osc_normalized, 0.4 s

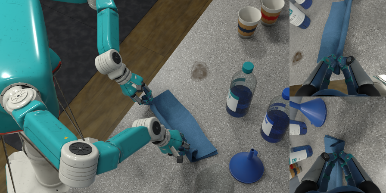R 504 -404 66, 59 0 -81, -71 48 -52, 0, tips 0 -4 123, 4 0 124, 0 8 123, -10 0 123. L 433 -193 69, 54 -35 -76, -39 -91 14, 1, tips 0 4 123, 5 0 124, 0 -10 123, -8 0 123. Camera 213 -1125 1468, 12 56 -82, 97 -23 -1

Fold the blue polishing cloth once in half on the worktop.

[-0.150, -0.051, -0.199, 0.010, -0.002, 0.007, 1.00, 0.000, 0.000, 0.000, 0.000, 0.000, 0.000, 0.000, 0.000, 0.000, 0.000, 0.000, 0.000, -0.151, -0.051, -0.191, -0.074, 0.043, -0.012, 1.00, 0.000, 0.000, 0.000, 0.000, 0.000, 0.000, 0.000, 0.000, 0.000, 0.000, 0.000, 0.000]
